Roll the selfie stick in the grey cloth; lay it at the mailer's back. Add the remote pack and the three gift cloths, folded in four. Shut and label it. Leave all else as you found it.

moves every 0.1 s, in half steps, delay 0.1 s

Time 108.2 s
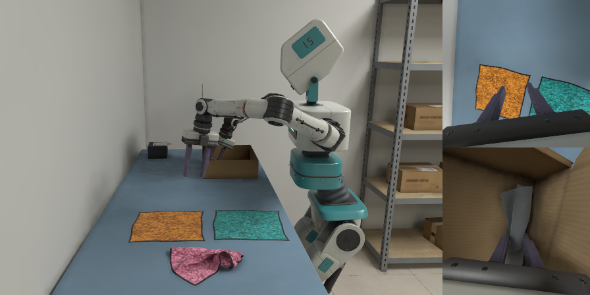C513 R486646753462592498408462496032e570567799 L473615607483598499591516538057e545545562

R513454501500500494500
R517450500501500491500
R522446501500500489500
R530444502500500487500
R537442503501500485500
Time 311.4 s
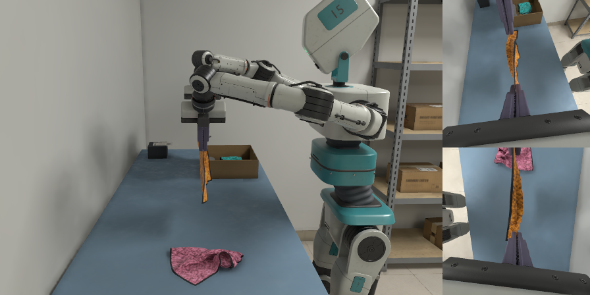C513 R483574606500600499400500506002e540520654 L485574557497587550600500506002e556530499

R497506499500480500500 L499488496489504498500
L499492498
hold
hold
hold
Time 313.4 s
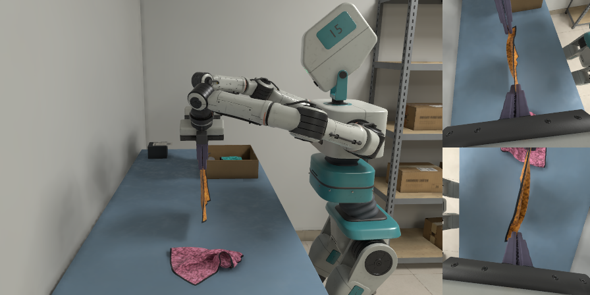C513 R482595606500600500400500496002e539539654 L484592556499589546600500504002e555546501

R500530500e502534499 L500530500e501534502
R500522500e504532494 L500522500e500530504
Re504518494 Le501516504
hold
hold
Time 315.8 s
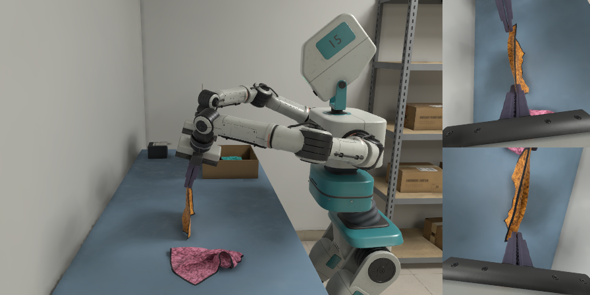C513 R472608606474597499404474496002e539542664 L474606555475586544596526504002e560558494

R539518503 L540518500
R544518503 L543518501
R546520502 L546518502
R546522502 L546520502e532506476
R543524501e508486516 L543524501e530504478
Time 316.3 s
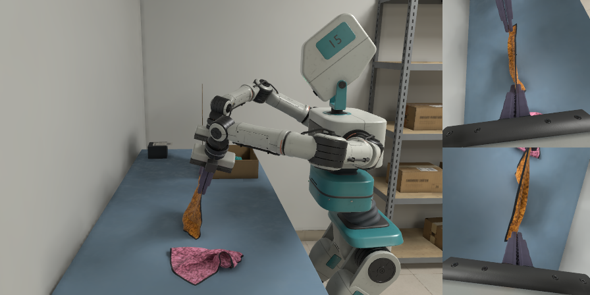C513 R484613606474596499404474496002e541539671 L486612556475586544596526504002e568560487

R541526502 L541528502
R539530503500500500500 L540530500501500502500
R539534503501500502500 L541534502
R539534503 L539536503
R539536503 L537536501
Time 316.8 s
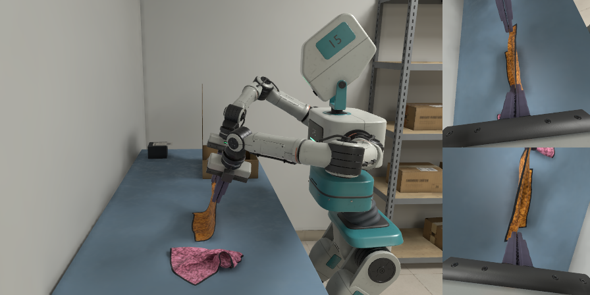C513 R495622607473596499404473496002e542537674 L497620556474586544596527504002e576564481

R537536501 L537536501501502502500
R537536501499500503500 L539536501
R537538501 L539538501499500503500
R537540501501500502500 L537540501499500503500
R537540501501500502500e502496489 L535538502
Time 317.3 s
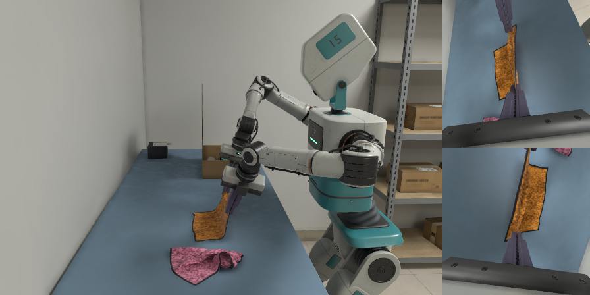C513 R506632607471596499404471496002e542537674 L508631557472585544596529504002e584568477

R535538502 L534538500501500502500
R532536501499500503500 L532536501
R530534502 L530534502500500504500
R526532501501500504500 L526532501
R523528500 L525528499499500503500
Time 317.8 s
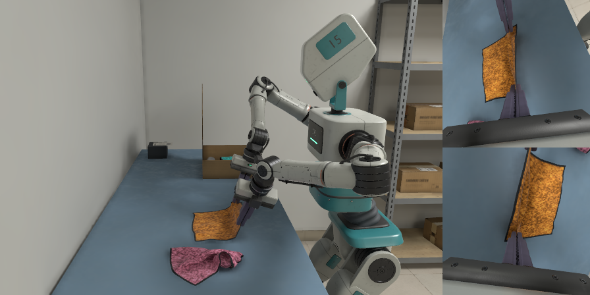C513 R515642608469595499405469497002e542537671 L517641557470585544595532504002e590572475

R522528501500500504500 L522526501499500503500
R520524501500500504500 L520524501501500504500
R515518501 L515520501
R511514500 L511512500
L504506500498500501500
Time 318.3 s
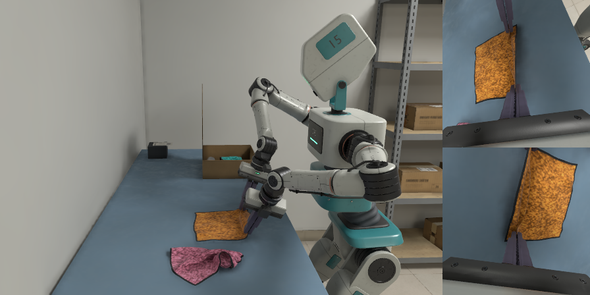C513 R520649608466594499406466496002e541538667 L522647557468584544594534504002e594575474

hold
R500500500501500502500
hold
hold
R501500502 L502502499
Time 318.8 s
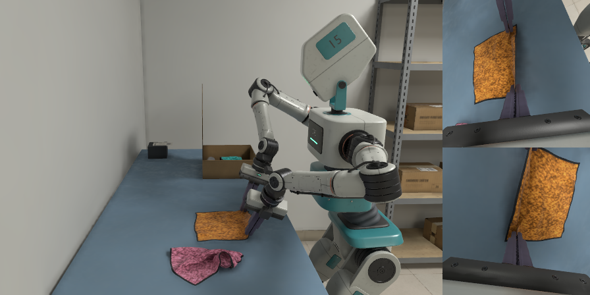C513 R521649608466594499406466496002e541539667 L522648557468584544594534504002e594575474

R503502501500500500510 L504504500500500500510
R504502500 L506504500
R506500500500500500522 L504500500501500502522
R508500499 L506500500
R511500500 L511500500
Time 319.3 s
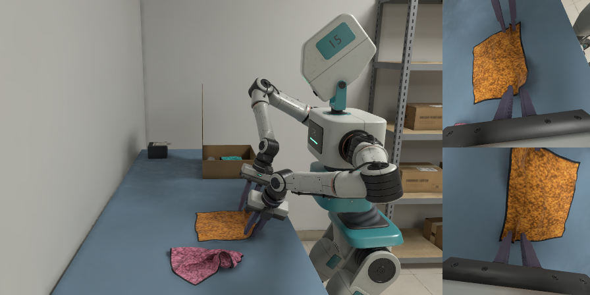C513 R522649608466594499406466497024e541538666 L524648557467584544594535504024e595575473

R518500502499498498500 L520500501501500497500
R524500502499500496500 L526500501500500496500
R530500502500500496500e504492494 L530500502500502496500
R534500500500500496500e505490492 L532500501500500494500
R534498500500500494500 L534498500499500492500
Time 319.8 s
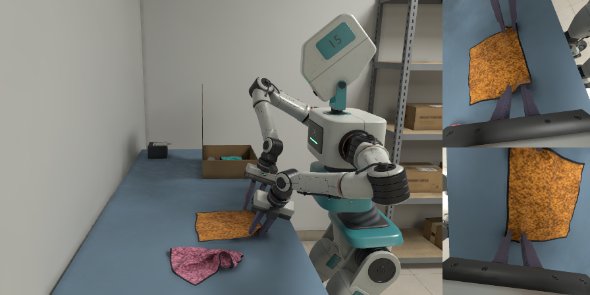C513 R528650608468595499405468496024e542537666 L530648557470584544595532504024e600575472

R530494502501500491500 L531494503499500492500
R524486502501500491500 L524486502501500491500
R520482501501500491500 L520482501501500491500
R511486500 L511488500
hold
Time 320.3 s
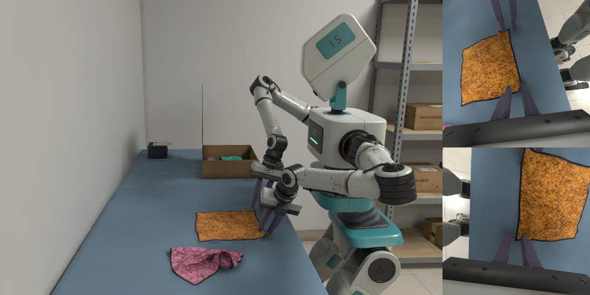C513 R535646608475597499403475496024e542535668 L537645558476586544597525504024e602575472

L500500500
hold
R500500500499500498500 L500498500
R500498500 L498494494499494496500
R500494500499500498500 L496488489495486493503
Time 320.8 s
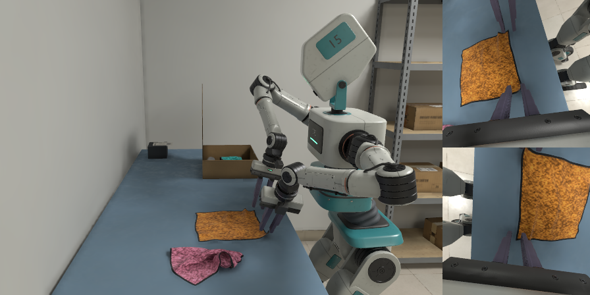C513 R535646608476597499403476496024e542536669 L537645557477587543597523506024e602575472

R499488503500500496500 L496480484493478488500
R497484503500500494503 L497474480492474484500
R494484502500500494500 L494474479491470482500
R494486502502500493504 L492476479491470482500e472480506
R496488501502500493500 L493480481492470484500e471474508
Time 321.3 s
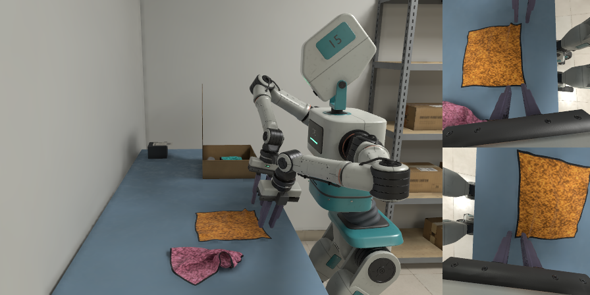C513 R534642609482598499402482496025e542536673 L536638552480593531595510529027e597572473

R496488501500500494504 L494482483490470484503e470478507
R494490502500500496500 L494486485489470483500
R492494503500500496500 L493490488492470484500
R492496503500500496500 L490494489493468488500
R492494501500500496504 L488496492495466491504
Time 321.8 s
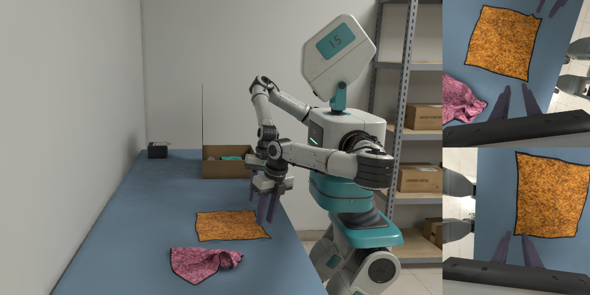C513 R533640610487599500401487496029e542537676 L534635548487597519583500556030e588567476

R492494501500500496500 L489496493495466491500
R490496502500498496500 L488496492495466491500
R488496502 L486496492495466493500
R488496502499500496503 L486496492495466493503
R488496502 L486496492495466493500
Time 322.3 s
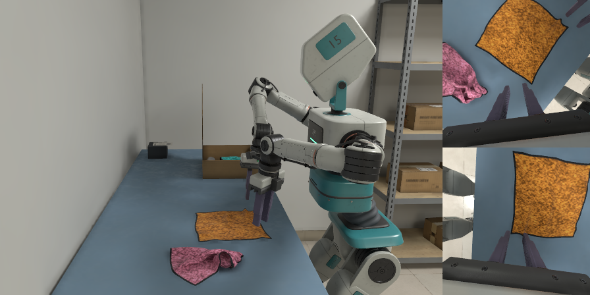C513 R530638610491600499401491495036e541539678 L530633546490599510560498580037e582564479

R488498502500500496500 L487498494495466491500e475484513
R487498500 L485498495495466491500e475482513
R487498500501498497504 L485498495495466493503e478484515
R487498500500498496500 L488498496495466493500
R487498500 L488498496495466493500
